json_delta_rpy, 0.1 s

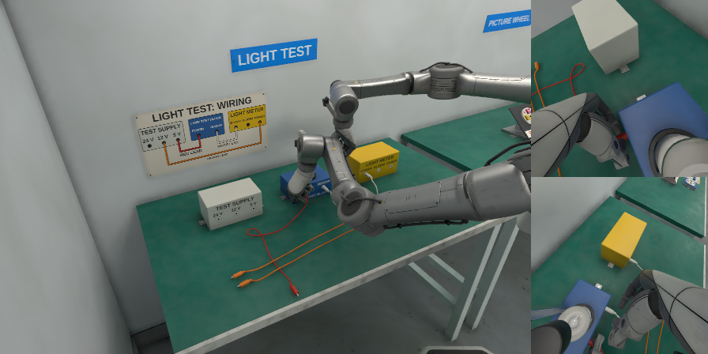R 715 -8 169, 32 43 -84, -29 -80 -52, 8, tips 17 34 122, 19 68 124, 7 47 80, -11 43 71. L 745 82 37, -1 -54 -84, -19 -83 53, 2, tips 17 -37 122, 19 -61 124, 7 -49 68, -11 -47 60. Base. Camera 45 898 777, 64 -57 -52, -68 -73 -4

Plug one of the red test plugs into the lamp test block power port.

{"left": {"position": {"x": -0.9, "y": 0.7, "z": 0.6}, "thumb": {"thumb_x": -0.4, "thumb_y": 1.5, "thumb_z": -0.1}, "index": {"index_x": -0.2, "index_y": -1.1, "index_z": -0.4}}}
